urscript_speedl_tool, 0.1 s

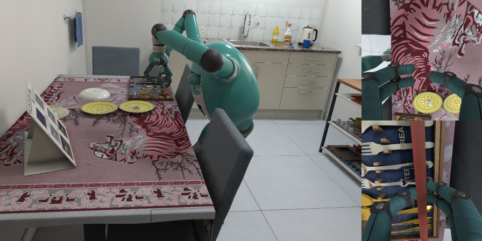R -82 634 2175, 3 100 -1, 99 -2 13, 12, tips 0 -15 145, 12 14 146, -12 14 146. L -85 401 1417, 0 100 0, -98 0 -21, 21, tips 0 20 130, 12 -18 130, -12 -18 130. Base. Camera 690, 2 38 92, 100 -6 0

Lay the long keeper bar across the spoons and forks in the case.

speedl(in_tool([-0.001, -0.002, 0.021, 0.00, 0.00, 0.00]), a=5) # right
rq_move(255) # right
set_thumb([0.000, 0.000, 0.000]) # right
set_index([0.000, 0.000, 0.000]) # right
set_middle([0.000, 0.000, 0.000]) # right
speedl(in_tool([0.000, 0.000, 0.000, 0.00, 0.00, 0.00]), a=5) # left
rq_move(211) # left
set_thumb([0.000, 0.000, 0.000]) # left
set_index([0.000, 0.000, 0.000]) # left
set_middle([0.000, 0.000, 0.000]) # left
set_base([0.000, 0.000, 0.00])
